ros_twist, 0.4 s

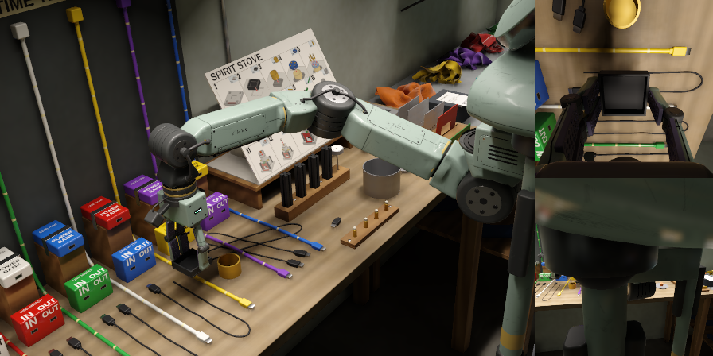R 638 451 969, 0 0 -100, -100 0 0, 57. Base. Camera -180 1085 1703, 60 -64 -49, -76 -65 -8

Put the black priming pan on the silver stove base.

twist: {linear: {x: 0.000, y: 0.000, z: 0.000}, angular: {x: 0.00, y: 0.00, z: 0.00}}
gripper: {position: 0.047}
cmd_vel: {linear: {x: 0.004, y: -0.152}, angular: {z: 0.000}}
